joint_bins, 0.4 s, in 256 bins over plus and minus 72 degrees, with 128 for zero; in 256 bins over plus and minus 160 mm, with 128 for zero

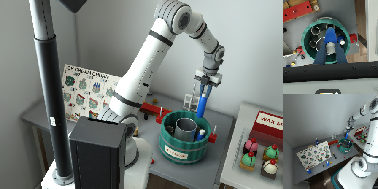R joints 37 28 104 0 47 -12, 474 -317 1057, 0 0 -100, -42 -91 1, 21. Torso joints 599. Base. Camera -675 -181 1852, 80 11 -59, 18 -98 6

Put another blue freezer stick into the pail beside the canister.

128 134 130 128 120 128 37 128 128 128 128
